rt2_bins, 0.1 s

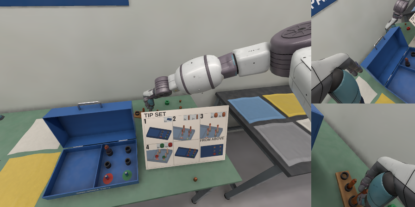R 769 -75 101, 0 -1 -100, 93 36 0, 8, tips 22 43 153, 30 69 154, 5 74 155. L 487 496 356, 1 1 -100, -90 44 -1, 119, tips 22 14 152, 30 -130 154, 6 -130 154. Base. Head -10 42. Camera 199 -15 648, 73 -13 -67, -17 -98 0

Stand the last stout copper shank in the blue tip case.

0 128 128 130 128 128 128 255 128 128 128 128 128 128 128 128 128 128 128 128 128 128 128 0 128 128 128 128 128 128 128 128 128 128 128 128 128 128
